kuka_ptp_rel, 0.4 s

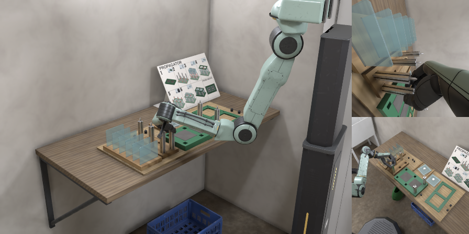R joints -26 14 95 -55 -95 12, 582 28 995, -18 -68 -71, 97 -26 0, 15, tips 20 39 148, 31 73 150, 9 73 150, -14 48 74. Torso joints 770. Base. Camera -383 1640 1913, 46 -79 -41, -86 -50 0

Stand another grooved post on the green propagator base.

PTP_REL {A1 1.97, A2 1.07, A3 5.34, A4 0.03, A5 -2.16, A6 -6.36}
GRIP(0.3)
SET_ring({ring_x 0.0, ring_y 1.5, ring_z -3.3})
